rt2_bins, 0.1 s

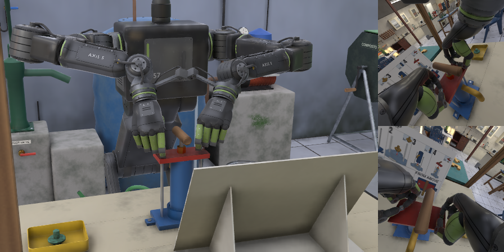R 530 -166 178, 2 20 -98, 96 -28 -4, 2, tips 19 34 106, 19 58 108, 6 44 63, -10 41 57, -21 41 52. L 533 -66 181, -2 -20 -98, -79 61 -11, 1, tips 17 -35 105, 18 -59 109, 7 -44 64, -10 -41 57, -22 -41 52. Base. Camera 1591 -519 612, -89 35 -30, 36 93 1

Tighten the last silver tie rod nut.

0 128 128 128 128 136 87 255 128 129 128 128 128 128 128 128 128 128 128 128 128 128 128 128 128 128 127 125 117 255 128 128 128 128 129 127 128 128 128 128 127 127 128 128 128 128 128 128
